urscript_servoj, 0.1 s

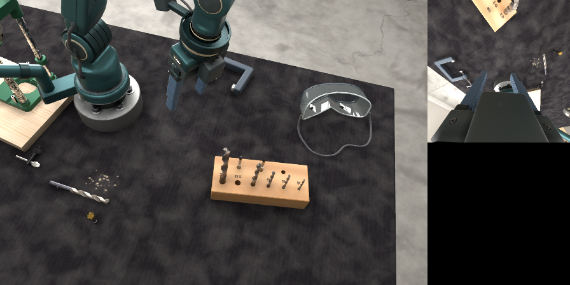R joints -38 13 89 3 91 27, 187 111 176, -21 -10 -97, 20 -98 6, 54. Camera 546 -55 644, -45 29 -84, 49 87 4
servoj([-0.6663, 0.2282, 1.5507, 0.0514, 1.5908, 0.4628])
rq_move(82)

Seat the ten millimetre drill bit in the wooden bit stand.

servoj([-0.4857, 0.3250, 1.6143, -0.0232, 1.5952, 0.1494])
rq_move(101)
